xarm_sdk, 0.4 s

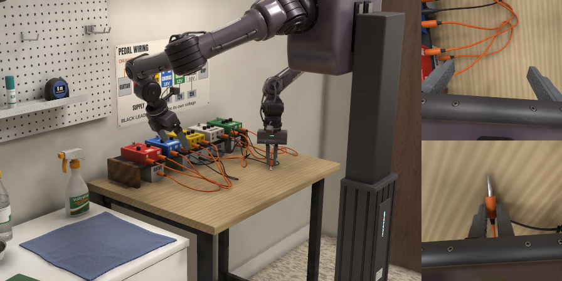R 363 -178 20, -2 3 -100, 85 53 -1, 13. L 445 267 182, -10 -46 -88, -98 21 0, 110. Base. Camera -833 1639 741, 61 -74 -28, -77 -64 1
right.set_servo_cartesian([362.6, -178.0, 20.0, -179.6, -2.1, 121.7])
right.set_gripper_position(104)
left.set_servo_cartesian([444.9, 267.3, 182.4, 179.8, -28.3, -102.0])
left.set_gripper_position(848)
base.move(0.0, 0.0, 0.0)

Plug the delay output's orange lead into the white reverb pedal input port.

right.set_servo_cartesian([364.7, -175.5, 46.3, -179.9, -3.1, 117.4])
right.set_gripper_position(0)
left.set_servo_cartesian([444.8, 267.4, 182.4, 179.7, -28.3, -102.0])
base.move(0.2, 0.0, 0.0)
